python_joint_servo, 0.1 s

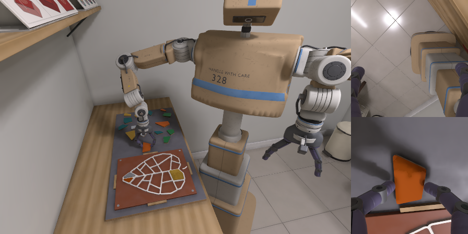R joints 67 66 -107 111 -56 -22 9, 252 -399 40, 0 0 -100, -52 86 0, 41, tips 0 -29 146, 0 29 147. L joints 119 40 -111 125 -76 16 -97, 324 260 284, 0 0 -100, 0 -100 0, 126, tips 0 75 146, 0 -74 147. Torso joints 627. Base. Camera 868 157 753, -72 -42 -55, -49 87 -3
right.servo_j([1.164, 1.145, -1.869, 1.934, -0.982, -0.386, 0.157])
right.gripper.move(0.041)
right.move_thumb(0.000, -0.029, 0.146)
right.move_index(0.000, 0.029, 0.147)
left.servo_j([2.071, 0.690, -1.937, 2.178, -1.321, 0.288, -1.685])
left.gripper.move(0.126)
left.move_thumb(0.000, 0.075, 0.146)
left.move_index(0.000, -0.074, 0.147)
torso.move(0.627)
base.move(0.000, 0.000, 0.000)

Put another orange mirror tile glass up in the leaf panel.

right.servo_j([1.156, 1.142, -1.870, 1.929, -0.973, -0.390, 0.152])
right.gripper.move(0.031)
right.move_thumb(0.000, -0.024, 0.146)
right.move_index(0.000, 0.023, 0.147)
